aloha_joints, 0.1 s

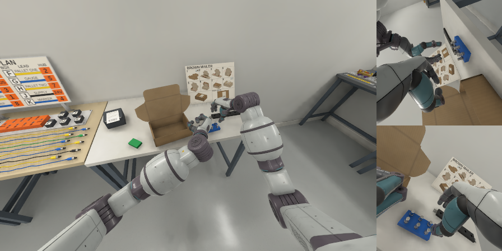R joints 41 24 -5 108 30 -77 1, 761 -266 966, 20 5 -98, 95 23 21, 67, tips 22 14 153, 30 101 155, 6 102 155. L joints 50 14 -61 113 -33 -67 -16, 697 -103 1000, 86 43 -25, -47 88 -9, 4, tips 24 -41 133, 26 -76 135, 9 -54 93. Torso joints 509. Base. Head -7 45. Camera 176 -10 1482, 70 -9 -71, -12 -99 0
[0.870, 0.245, -1.065, 1.972, -0.575, -1.177, -0.282, 0.03, 0.024, -0.041, 0.133, 0.026, -0.076, 0.135, 0.009, -0.054, 0.093, 0.712, 0.422, -0.095, 1.891, 0.517, -1.339, 0.017, 0.56, 0.022, 0.014, 0.153, 0.030, 0.101, 0.155, 0.006, 0.102, 0.155, 0.509, 0.000, 0.000, 0.000, -0.121, 0.786]

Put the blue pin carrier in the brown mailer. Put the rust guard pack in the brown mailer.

[0.871, 0.242, -1.066, 1.968, -0.575, -1.178, -0.283, 0.03, 0.024, -0.041, 0.133, 0.026, -0.076, 0.136, 0.009, -0.054, 0.092, 0.711, 0.423, -0.093, 1.889, 0.520, -1.337, 0.015, 0.57, 0.022, 0.014, 0.153, 0.030, 0.102, 0.155, 0.006, 0.102, 0.155, 0.509, -0.013, 0.025, 0.014, -0.120, 0.786]
